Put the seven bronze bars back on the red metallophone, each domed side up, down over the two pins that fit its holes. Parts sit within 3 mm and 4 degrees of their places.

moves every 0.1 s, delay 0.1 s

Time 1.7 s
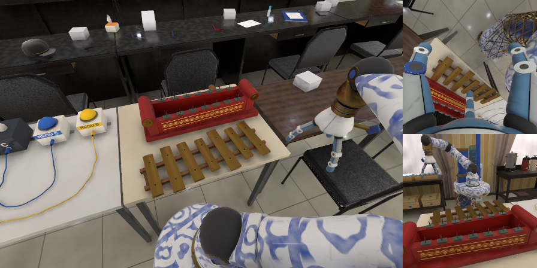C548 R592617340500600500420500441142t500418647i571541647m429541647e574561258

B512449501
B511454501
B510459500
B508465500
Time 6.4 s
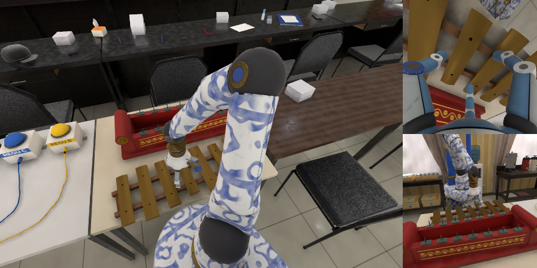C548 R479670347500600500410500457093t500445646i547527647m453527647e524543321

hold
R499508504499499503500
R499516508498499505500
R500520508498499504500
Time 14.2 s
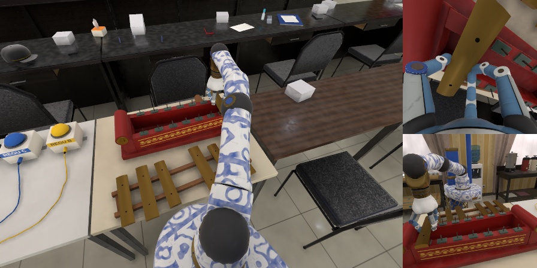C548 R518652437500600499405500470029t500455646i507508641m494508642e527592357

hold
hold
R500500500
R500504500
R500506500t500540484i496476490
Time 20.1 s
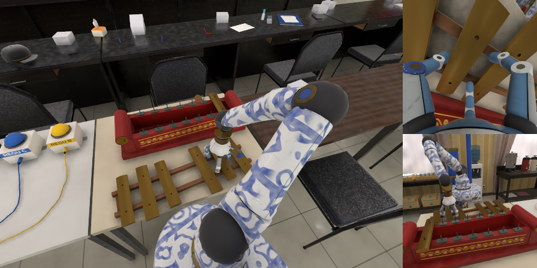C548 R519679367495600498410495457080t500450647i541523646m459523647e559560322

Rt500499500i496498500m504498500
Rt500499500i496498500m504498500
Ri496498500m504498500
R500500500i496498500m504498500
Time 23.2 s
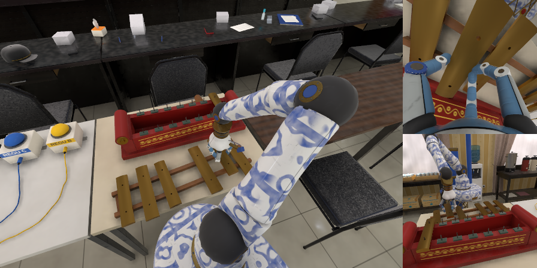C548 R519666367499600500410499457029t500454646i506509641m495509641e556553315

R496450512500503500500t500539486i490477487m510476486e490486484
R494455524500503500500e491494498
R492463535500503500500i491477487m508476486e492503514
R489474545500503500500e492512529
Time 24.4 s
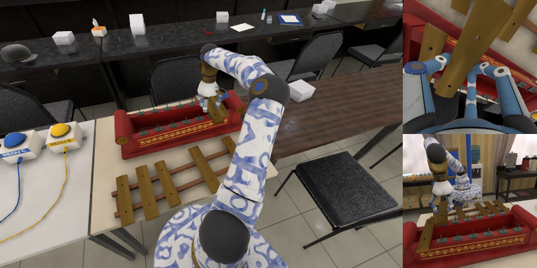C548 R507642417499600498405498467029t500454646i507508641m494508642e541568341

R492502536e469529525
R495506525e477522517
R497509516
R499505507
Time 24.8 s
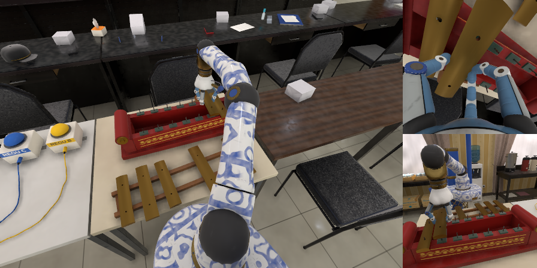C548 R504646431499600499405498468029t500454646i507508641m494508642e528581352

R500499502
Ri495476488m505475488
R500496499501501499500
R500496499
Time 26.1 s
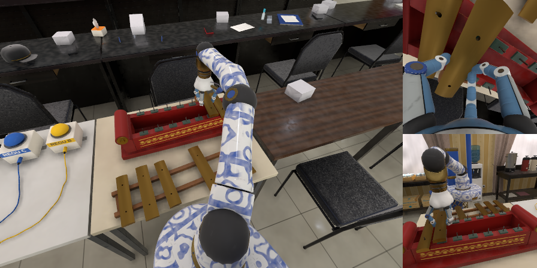C548 R503648432499600500405499469029t500453646i507508641m494508642e527583353

R500500500
R500502499
R500503499
R500505499t500540485i495476489m505475489
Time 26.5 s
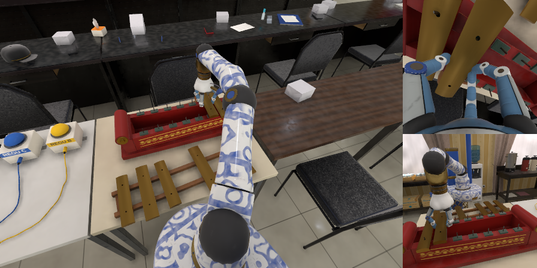C548 R503650432500600500405499469029t500453646i507508641m494508642e527584354

R500506499
R500507499
R500507499
R500505499
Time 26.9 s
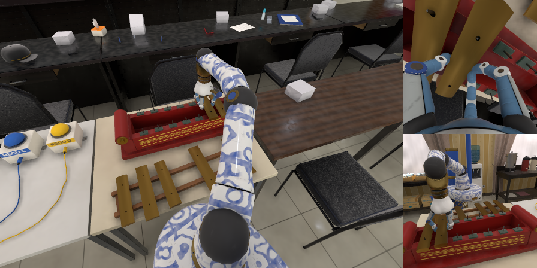C548 R503654432500600500405499469029t500453646i507508642m494508642e528585354

R500503500
R500500500
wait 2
R500501499t500521495i495491495m505490495
Rt500501500i499500500m501500500
R500500500t500499500i501500500m499500500
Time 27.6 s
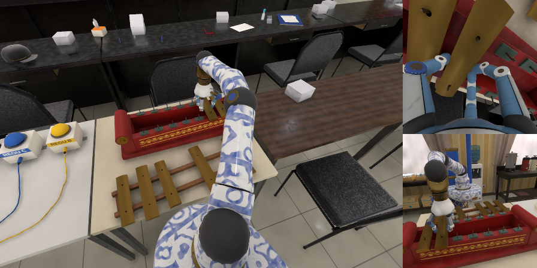C548 R503656432500600500405500469030t500453646i507508641m494508642e529586354

Rt500499500i502500500m498500500
Rt500499500i503500500m498500500
Rt500498500i503501500m497501500
Rt500496500i514505503m486505502
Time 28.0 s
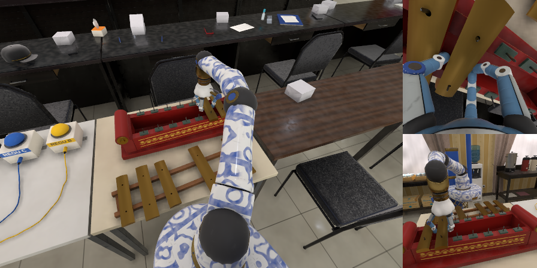C548 R503656432500600500405500469035t500450646i509510642m492510642e528586355

Ri524509504m476509503
R501496500i522509504m477509504
R501489500t500496500
R500481499t500489501i511506501m488506501
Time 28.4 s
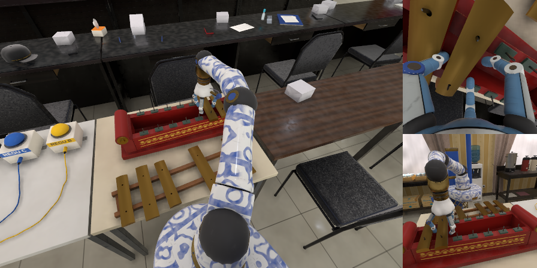C548 R503655432500600500405500469066t500449646i531518646m470518646e528586354

R499475498t500482500i512506500m488506500
R496474494t500487500i509504500m491504500
R490478488500499500500t500492500i510505500m490505500
R484485480t500496500i508505500m491505500
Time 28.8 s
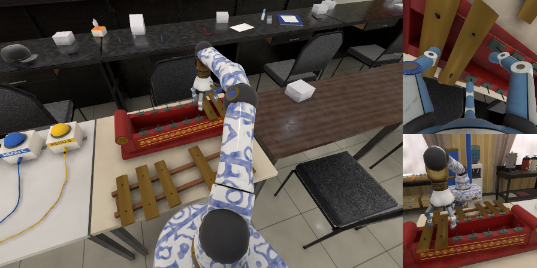C548 R502646430500600500405500469094t500432646i542524646m458524646e528582353

R479492471499499500500t500499500e507474485
R474496464t500502500
R469499459t500504500
R467500457t500504500
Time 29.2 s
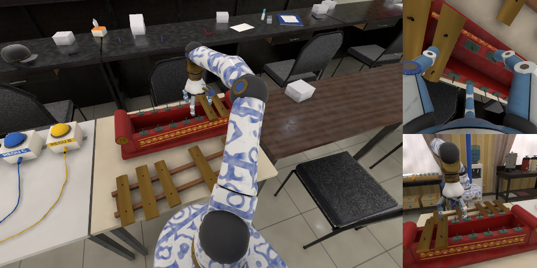C548 R493642418500600500405501468106t500431647i549528647m450528646e531572347

R467500456t500504500
R466500455499499500500t500505500i501500500
R466500455t500505500e492479485
R466500455t500505500e489480485
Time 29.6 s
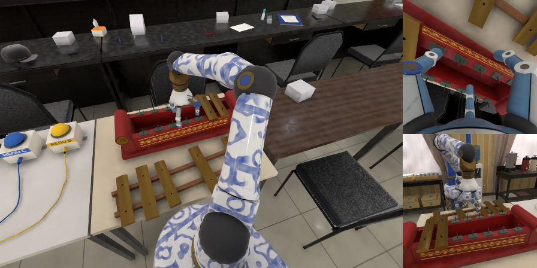C548 R479642400501600501406501467103t500437647i549528646m450529646e531562340

R466500455t500504500e489483487
R466500456t500503500e488486488
R465500456499499501500t500502500e486487489
R466500456e484488490
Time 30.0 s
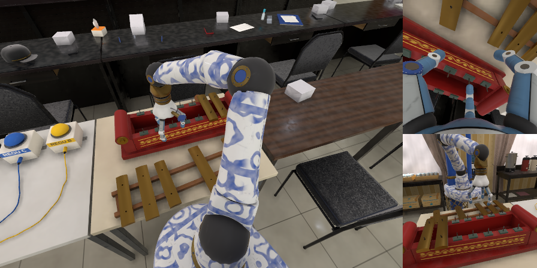C548 R464642382500600501406501467100t500442647i550528647m450529646e526554334

R466499456499499500500e483489491
R467500456e482491492
R467500456e481492492
R466499456e480493492
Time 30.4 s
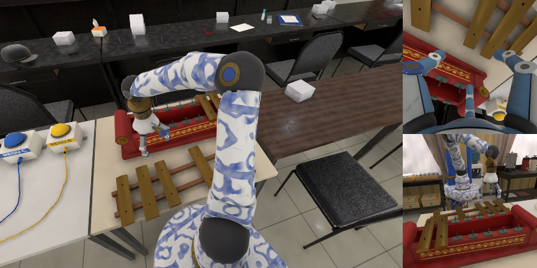C548 R450642363500600501406501466099t500442647i550528647m450529646e519549329

R466500456499499500500e478494493
R466500457
R467501457
R468504457500499501500
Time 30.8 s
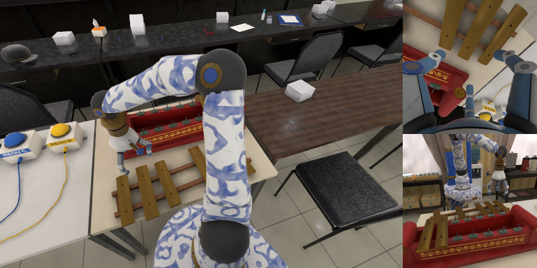C548 R436642345501600500406501465099t500442647i550528647m450529646e509546326

R469509459
R471517463499499501500
R476528470499499500500
R482536477e474520516
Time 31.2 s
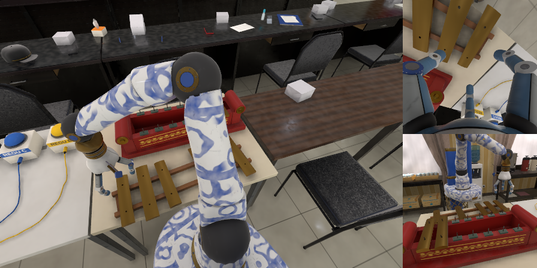C548 R423648328500600500407500464099t500442647i550528646m450529646e498548326

R489541485500499501500e480528524
R494540492e487532528
R497532497e492527523
R499521499
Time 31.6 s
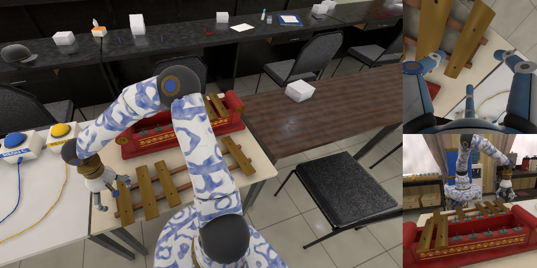C548 R418665322500600500407500463099t500442647i550528646m450529646e488559335

R501510500
hold
hold
hold
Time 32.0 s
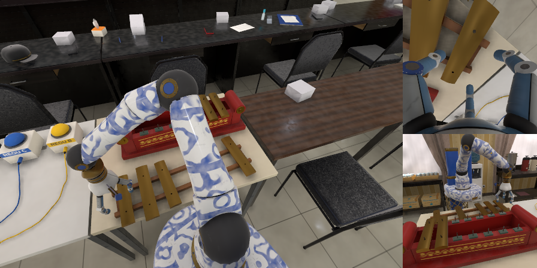C548 R418669322500600500407500463099t500442647i550528646m450529646e486563338

hold
R500504501499499501500
R501510501499499503500
R501516500499500503500e503512510
R501519500499500503500e503518514
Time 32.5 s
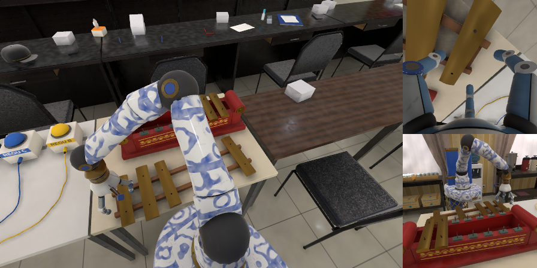C548 R418671323497600499408497462099t500442647i550528646m450529646e487564339

R501517500e501516512
R501513500t500502500i497499500m503499500e498509506
R500508500t500504500i495498500m505497500e497504502
Rt500504500
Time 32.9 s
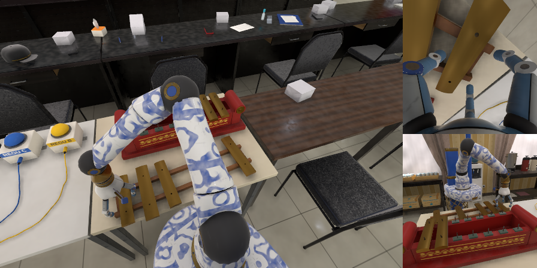C548 R419678322496600498408495462097t500443647i549528646m451528646e487570343

R500501500t500503500i496497500m505497500
Rt500502500i496497500m505497500
R500500500t500502500i496497500
Rt500503500i496498500m504498500
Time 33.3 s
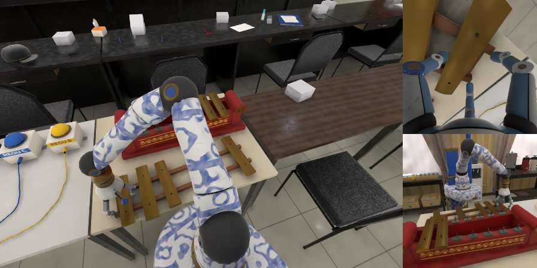C548 R419679322495600498408495462086t500447647i543525646m457524646e487570344

Rt500505500i496498500m504498500
Rt500501500i496498500m504498500
Rt500499500i496498500m504498500
Rt500499500i496498500m504498500
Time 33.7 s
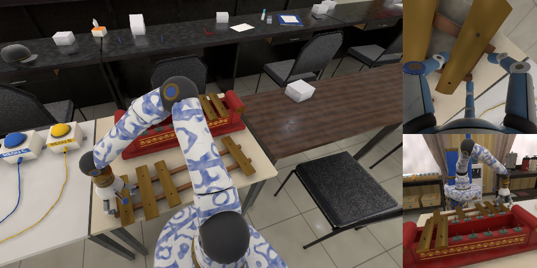C548 R419679322495600498408495462078t500448647i539522646m462522646e487570344

Ri496498500m504498500
R500500500i496497500m504497500
Ri496497500m504497500
Ri496497500m504497500
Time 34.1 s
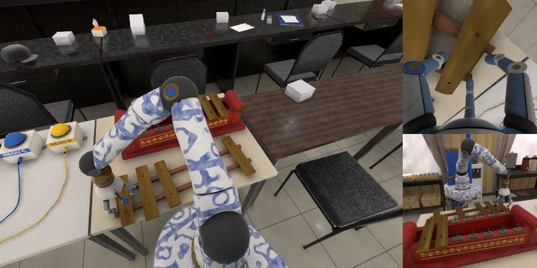C548 R419679322495600498408495462072t500448647i535520647m466520647e487570344

Ri496498500m504498500
R500500500i496498500m504498500
Ri496498500m504498500
R500501500i494497500m506497500
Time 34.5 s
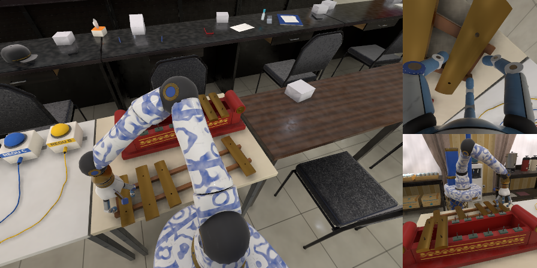C548 R419679322495600498408495462065t500448647i530517647m471517646e487570344

R500504500501500498500i490494500m510494500
R500507500502500496500i492496500m507496500e490510502
R499507499501500496500t500511499i491495496m509495496e493513505
R500504500t500525496i479488488m521488488e498511505
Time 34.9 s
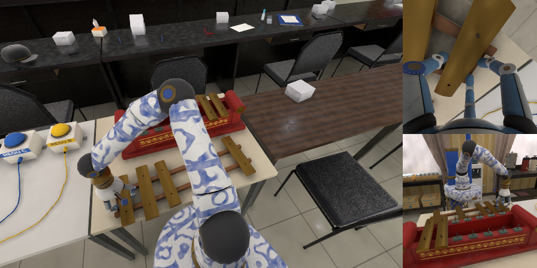C548 R419681323499600500408499462051t500448647i521512647m479512646e485572344

R500502500t500501500i499499500m501500500e500505503
Rt500513498i491493496m509493496e500502501
Rt500528493i482485487m518485487
Rt500537489i473481478m527480478
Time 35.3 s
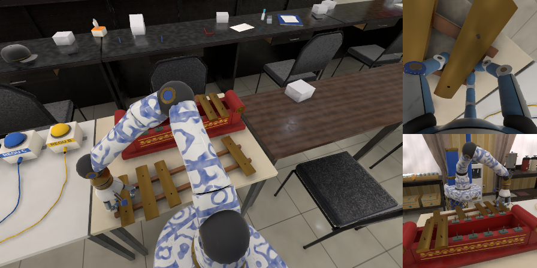C548 R419681322500600500408500462037t500451646i512509643m489509643e484575345

Rt500537489i478482481m522481481
Rt500540487i481480483m519480483
Rt500539487m518480483
R499497500t500538488i482479483m518479483
R500495500
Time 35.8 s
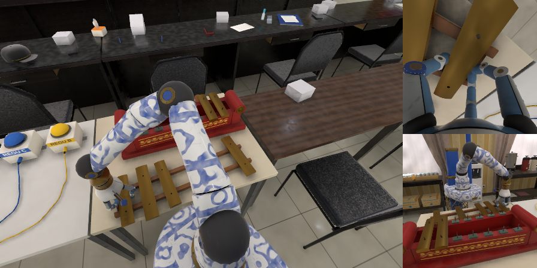C548 R419681322501600500408501462030t500452646i506508641m494508641e484575345

R500491500m517478482
R500485500
R500476499i483478482
R501464499
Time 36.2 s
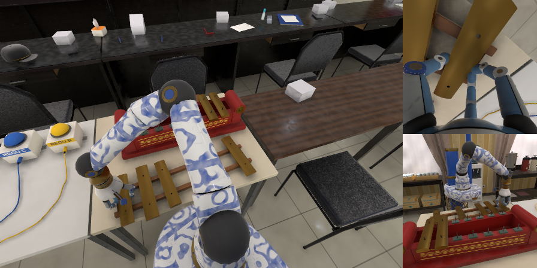C548 R419679322500600499408499462030t500452646i506508642m494508642e485573345

R501454500i484478482m516478482
R501449501i485478483m515477483
R503449504501501499500
R507449510
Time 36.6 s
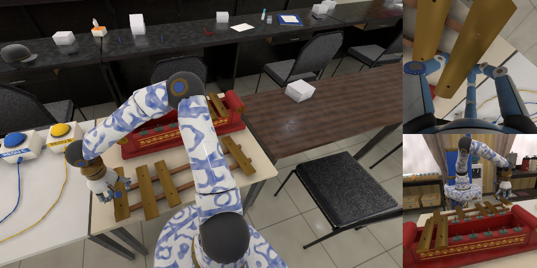C548 R419663323499600499408499462029t500451646i506508642m494508642e491565342

R514455520500502499500i486477484m514477484
R520463529
R526476538i487477484m513476484
R529485543500501499500
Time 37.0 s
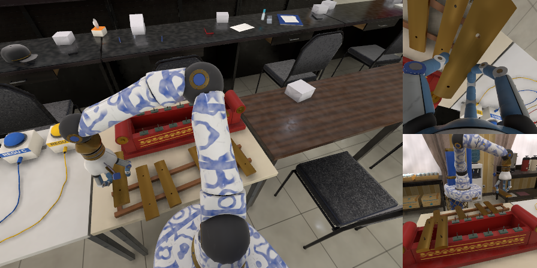C548 R424645330499600500407499464029t500451646i506507642m494507642e503559339

R530493546i488477484m512476484
R530496546
R531498546501501499500i489477485m511476485
R531497546
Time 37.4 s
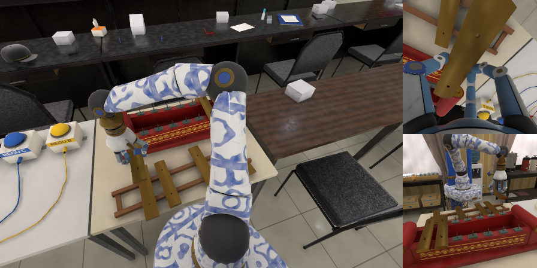C548 R436642349499600499406499465029t500451646i506507642m494507642e516560341

R531497546i490476486m510476486
R530497546
R531497546501501499500t500539487i491476486m509476486
R530496546
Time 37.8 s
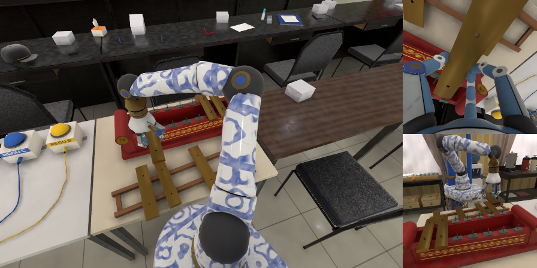C548 R449643368499600499406499466029t500450646i507506642m494506642e526564343

R531496546501501499500
R530496546
R530495546
R530495546501501499500
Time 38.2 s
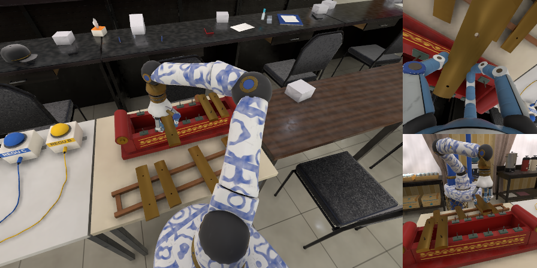C548 R462643388499600499406498467029t500450646i507506642m494506642e532569345

R530496547
R530496546
R529496545
R527496543
